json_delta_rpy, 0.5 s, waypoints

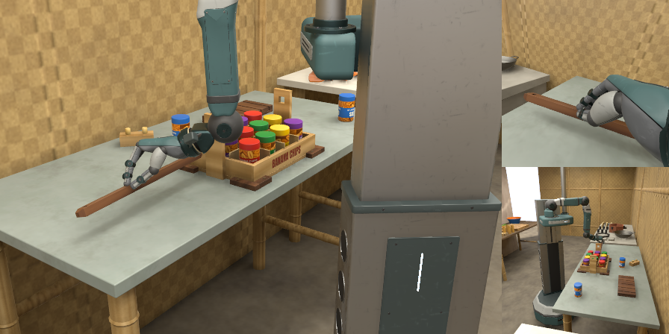R 74 563 87, -33 53 -78, 56 78 29, 3, tips 15 42 123, 22 54 126, 2 66 131. Base. Camera -1059 340 572, 93 -3 -37, -3 -100 -1

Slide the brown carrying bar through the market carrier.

{"arm": {"position": {"x": -1.0, "y": 1.8, "z": -56.5}, "rotation": {"roll": 4.6, "pitch": -2.2, "yaw": 0.7}, "grip": 0.00, "thumb": {"thumb_x": -0.2, "thumb_y": 20.2, "thumb_z": -9.5}, "index": {"index_x": -1.5, "index_y": -6.8, "index_z": -2.6}, "middle": {"middle_x": 1.8, "middle_y": -17.8, "middle_z": -6.5}}}
